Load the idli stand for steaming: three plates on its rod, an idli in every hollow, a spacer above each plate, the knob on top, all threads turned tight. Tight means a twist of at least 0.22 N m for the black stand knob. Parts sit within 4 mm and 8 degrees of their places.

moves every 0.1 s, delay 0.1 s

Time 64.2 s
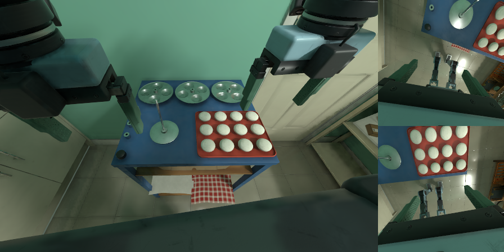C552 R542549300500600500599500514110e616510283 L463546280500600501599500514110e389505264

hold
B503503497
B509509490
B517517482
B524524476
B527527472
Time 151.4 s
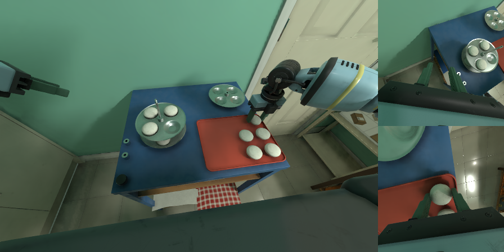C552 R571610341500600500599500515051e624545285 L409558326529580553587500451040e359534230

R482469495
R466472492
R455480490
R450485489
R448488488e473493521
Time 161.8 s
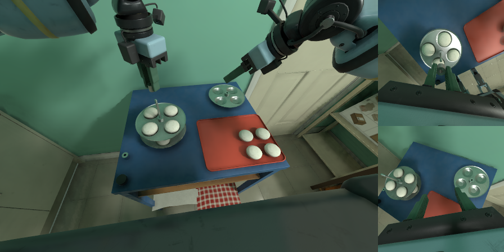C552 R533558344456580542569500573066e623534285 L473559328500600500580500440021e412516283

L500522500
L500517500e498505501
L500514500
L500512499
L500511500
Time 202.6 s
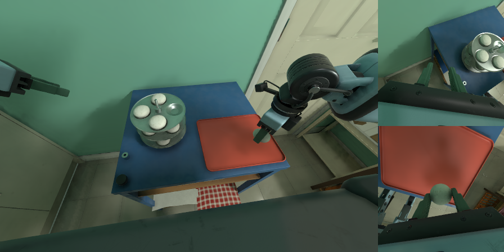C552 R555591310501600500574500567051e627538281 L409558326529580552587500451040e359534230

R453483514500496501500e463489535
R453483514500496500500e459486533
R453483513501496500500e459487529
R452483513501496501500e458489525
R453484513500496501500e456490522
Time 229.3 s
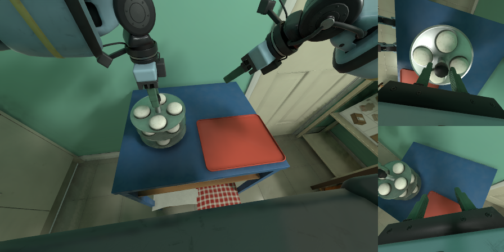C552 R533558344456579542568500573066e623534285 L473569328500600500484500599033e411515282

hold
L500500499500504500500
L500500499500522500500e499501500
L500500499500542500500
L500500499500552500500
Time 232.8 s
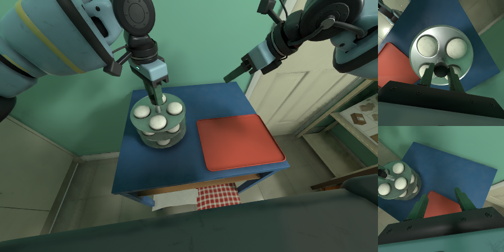C552 R533558344456579542568500573066e623534285 L473569328500600500431500573033e411532287

L501501499500499500511
hold
L500500499
hold
L500500500500496500500
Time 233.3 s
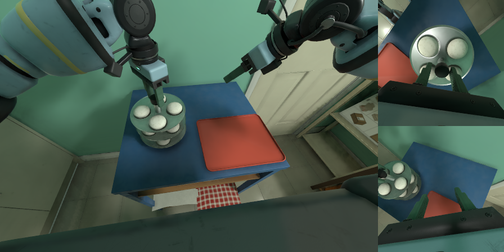C552 R533558344456579542568500573066e623534285 L474569328500600500431500572044e410532287

L500500500500477500500e499496499
L500500500500457500500
L500500500500448501500
L500501500500446501500e501496500
L500500500500446500500
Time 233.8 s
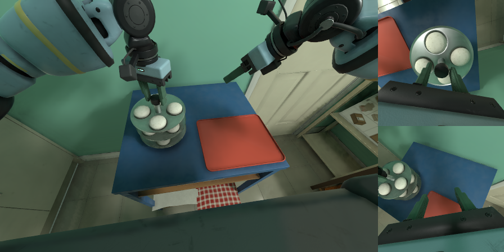C552 R533558344456579542568500573066e623534285 L474570328500600500401500516044e411531286

L500499500500446500500e498495499
L500500500500446500500
L500500500500446500500
L500500500500447500500e499494498
L500500500500446501500
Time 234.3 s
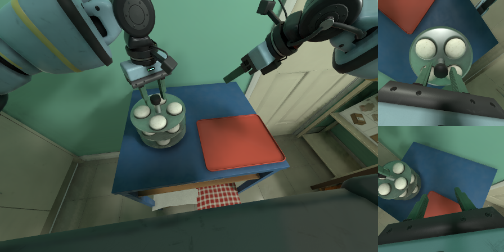C552 R533558344456579542568500573066e623534285 L474570328501600500436500423044e410529286

L500500500500446501500
L500500500500447500500e500495499
L500500500500446500500
L500500500500446500500
L500499500500446500500e499493498
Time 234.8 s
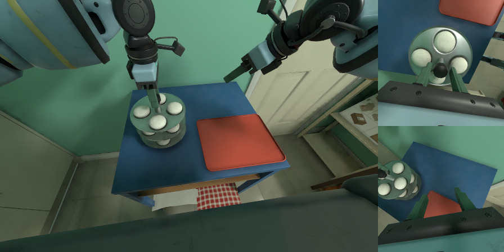C552 R533558344456579542568500573066e623534285 L474569328500600500532500405044e410526285

L500500500500446500500
L500500500500446501500
L500501500500446500500e501494499
L500499501501447500500
L499499500500446500500
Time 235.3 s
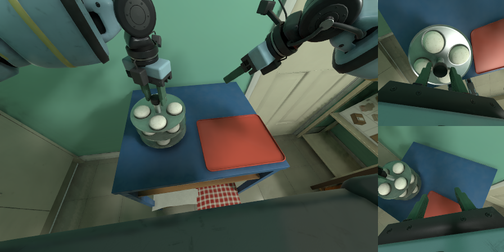C552 R533558344456580542568500573066e623534285 L474569328500600500598500479044e410522284

L500500500500446500500e500493498
L500501500500446500500
L500500500500446500500e501492498
L500500500500446500500
L500499500500447500500
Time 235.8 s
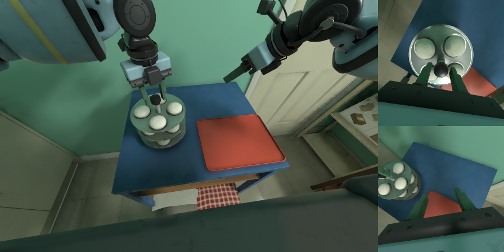C552 R533558344456580542568500573066e623534285 L473569328500600500569500573044e410519284

L500500500500446500500e502491498
L500500500500446500500
L500500500500450500500
L500500500500469500500
L500500500500489500500
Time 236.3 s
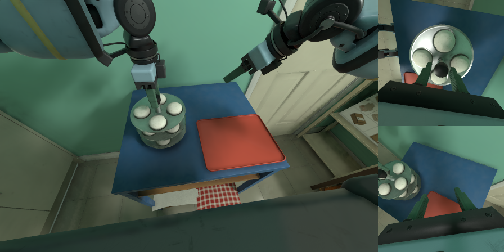C552 R533558344456579542568500573066e623534285 L473569328500600500480500598044e411516283

hold
L500500500500500500460
L500500500500500500460
L500500500500500500460
hold
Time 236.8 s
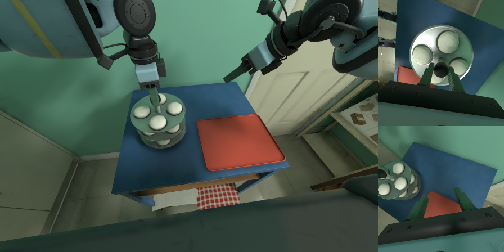C552 R533558344456580542568500573066e623534285 L473569328500600500476500597032e411515283

L500500499500504500500e501498500
L500500499500523500500
L500500499500544500500
L500500499500553500500e500505502
L500500499500554500500
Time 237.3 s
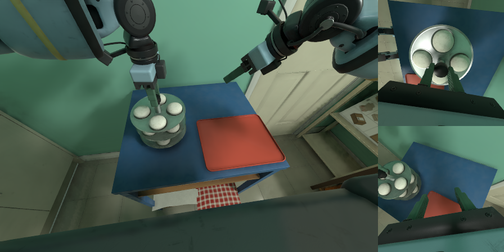C552 R533558344456580542568500573066e623534285 L473570328500600500520500598032e411517283

L500500500500554500500
L501500500500554500500
L501500500500554500500e499505501
L501500500500554499500
L501500500499554500500
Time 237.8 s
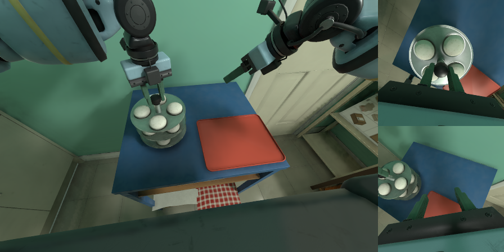C552 R533558344456579542568500573066e623534285 L473570328500600500594500533032e410521284

L501500500499554500500
L501500500500553499500e499505501
L501500500500554499500
L501500500500555499500
L501500500499554499500e500505501
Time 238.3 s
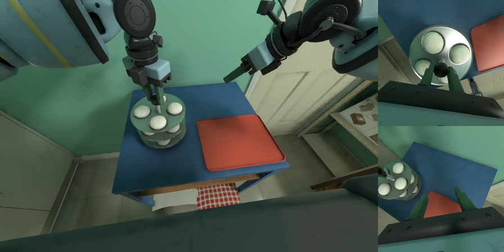C552 R533558344456579542568500573066e623534285 L473570328500600501577501436032e410525285

L501500499499553500500
L502500499499554500500
L502500499499554499500e500505501
L502500499499554499500
L502501499499554500500
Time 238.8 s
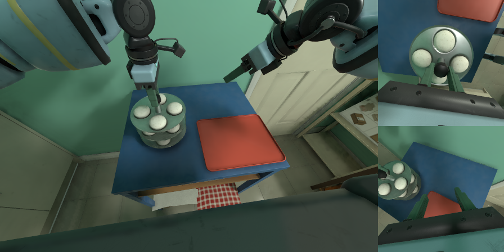C552 R533558344456579542568500573066e623534285 L473570328500600501486501401032e410528285

L502501499499554500500e501504501
L501501499499554500500
L501501499499554500500
L501501499499555500500e501503501
L501501498499555500500
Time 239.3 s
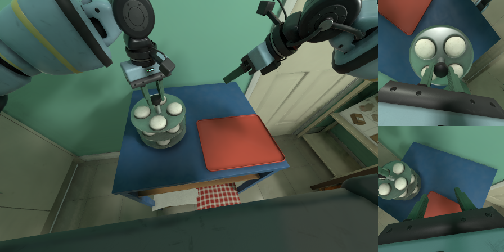C552 R533559344456580542568500573066e623534285 L473570328501600501408501461032e410530286

L501501498499554501500
L501501498499554501500
L501501499499554501500e502503501
L501501499499550501500
L501501499500532501500
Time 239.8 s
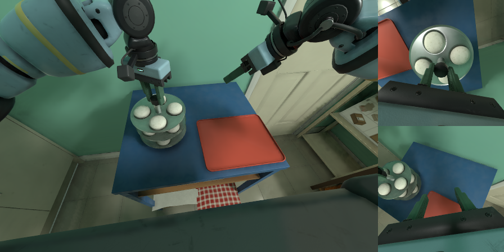C552 R533558344456580542569500573066e623534285 L473569328500600500418500558032e411532286

hold
L501501499500502500500
hold
hold
L501501499500499500512
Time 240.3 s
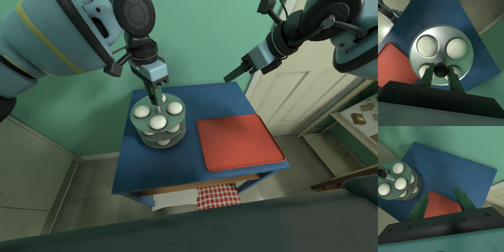C552 R533558344456579542568500573066e623534285 L473569328500600500431500572032e411532287

hold
L500500499
hold
L499500500500496500500
L500500500500477500500e499496499
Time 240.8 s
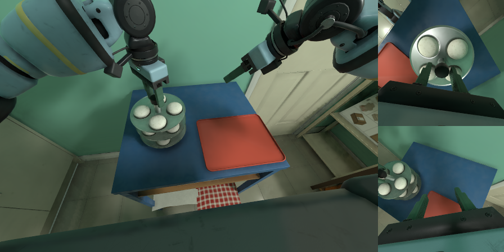C552 R533558344456579542568500573066e623534285 L474570328500600500430500571044e410532287

L500500500500457500500
L500500500500448501500
L500501500500446501500e501495500
L500500501500446500500
L500499500501446500500
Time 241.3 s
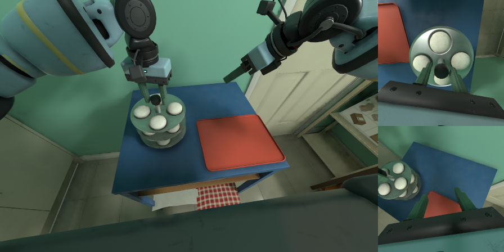C552 R533558344456580542568500573066e623534285 L474570328500600500400500495044e410530286

L500500500500446500500e500497500
L500500500500446500500
L500500500500446500500e501494499
L500500500500447500500
L500499500500446500500
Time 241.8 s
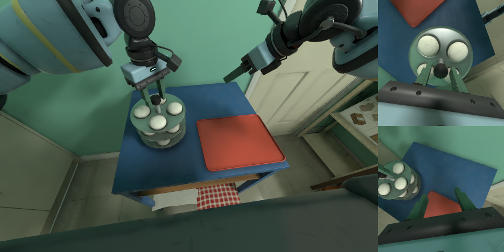C552 R533558344456580542568500573066e623534285 L474570328500600500453500412044e410528286

L500500500500446500500e500495499
L500500500500446501500
L500500500500446500500
L500500500500446500500e500495499
L500500500500446500500
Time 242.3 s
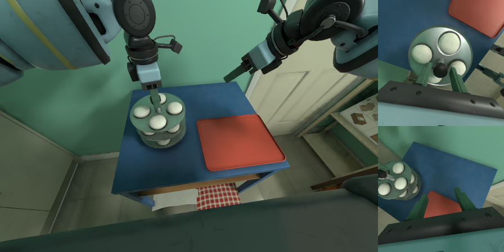C552 R533558344456579542568500573066e623534285 L474570328500600500551500414044e410526285

L500500500500446500500e501493499
L500500500500447500500
L500499500500446500500e500492498
L500500500500446500500
L500500500500446500500
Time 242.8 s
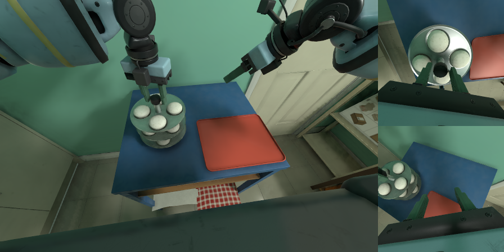C552 R533558344456579542568500573066e623534285 L474570328500600500600500499044e410522284

L500501500500446500500e500493498
L500500500500446500500
L500499500500446500500
L500500500500446500500e502491498
L500500500500446500500
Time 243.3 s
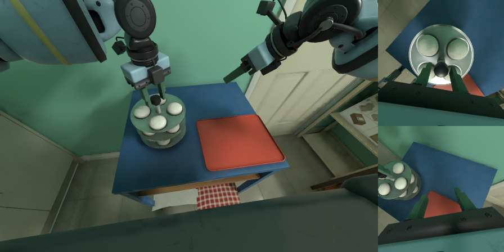C552 R533558344456579542568500573066e623534285 L474570328500600500552500585044e410519284

L500499500500446500500
L500500500500450500500e502492498
L500500500500469500500
hold
L500500500500499500500
